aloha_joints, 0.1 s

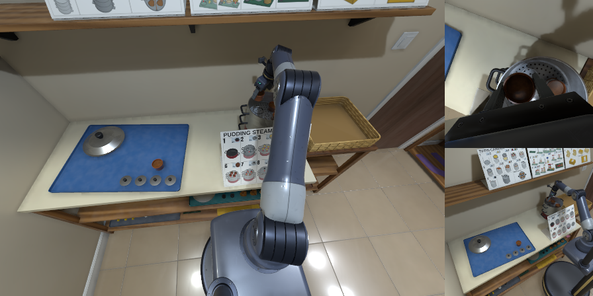R joints 14 61 36 15 73 -56, 725 -115 1054, 23 19 -95, 62 -78 -1, 58. Torso joints 577. Base. Head -6 54. Camera 15 145 1593, 58 -6 -81, -10 -99 0
[0.252, 1.056, 0.632, 0.255, 1.282, -0.974, 0.53, 0.577, 0.000, 0.000, 0.000, -0.101, 0.949]

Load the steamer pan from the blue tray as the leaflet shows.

[0.275, 1.104, 0.538, 0.250, 1.326, -0.977, 0.44, 0.577, 0.000, 0.000, 0.000, -0.100, 0.949]
